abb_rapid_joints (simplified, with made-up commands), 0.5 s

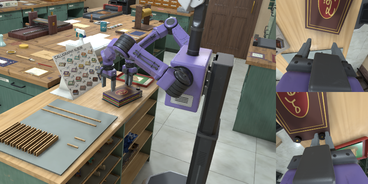R joints 127 41 32 109 -52 -63 -6, 478 -241 867, 0 0 -100, 94 -35 0, 23. L joints 120 4 47 81 -26 -71 -37, 519 0 924, -2 -5 -100, -94 34 0, 71. Torso joints 729. Base. Camera -96 1331 1614, 27 -86 -44, -94 -34 8
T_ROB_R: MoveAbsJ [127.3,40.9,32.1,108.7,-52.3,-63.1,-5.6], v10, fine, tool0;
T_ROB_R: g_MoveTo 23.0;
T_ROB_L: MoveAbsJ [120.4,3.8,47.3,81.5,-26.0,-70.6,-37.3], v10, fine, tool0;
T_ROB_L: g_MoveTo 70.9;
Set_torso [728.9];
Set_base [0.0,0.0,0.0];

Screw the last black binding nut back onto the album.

T_ROB_R: MoveAbsJ [134.4,27.4,19.1,108.5,-39.6,-49.2,56.7], v150, fine, tool0;
T_ROB_R: g_MoveTo 0.0;
T_ROB_L: MoveAbsJ [120.2,3.8,47.3,81.3,-26.0,-70.6,-37.5], v10, fine, tool0;
Set_torso [729.9];
